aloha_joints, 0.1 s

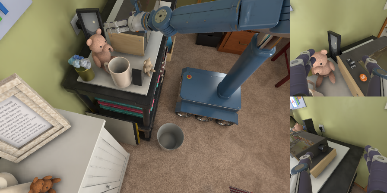R joints 152 44 116 99 -29 -72, 632 -236 1122, 76 57 -31, 58 -81 -4, 126, tips 0 -75 146, 12 74 147, -12 74 147. L joints 165 53 109 59 -7 -40, 657 333 1175, 84 -37 -40, -45 -88 -14, 120, tips 0 69 145, 12 -68 147, -12 -67 147. Torso joints 759. Camera 416 863 1628, 12 -42 -90, -97 -24 -2
[2.880, 0.917, 1.910, 1.035, -0.118, -0.696, 0.95, 0.000, 0.069, 0.145, 0.012, -0.068, 0.147, -0.012, -0.067, 0.147, 2.659, 0.763, 2.032, 1.729, -0.505, -1.254, 1.00, 0.000, -0.075, 0.146, 0.012, 0.074, 0.147, -0.012, 0.074, 0.147, 0.759]

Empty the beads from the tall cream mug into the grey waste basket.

[2.884, 0.866, 1.918, 1.190, 0.004, -0.719, 0.95, 0.000, 0.069, 0.145, 0.012, -0.068, 0.147, -0.012, -0.067, 0.147, 2.658, 0.761, 2.032, 1.728, -0.507, -1.252, 1.00, 0.000, -0.075, 0.146, 0.012, 0.074, 0.147, -0.012, 0.074, 0.147, 0.759]
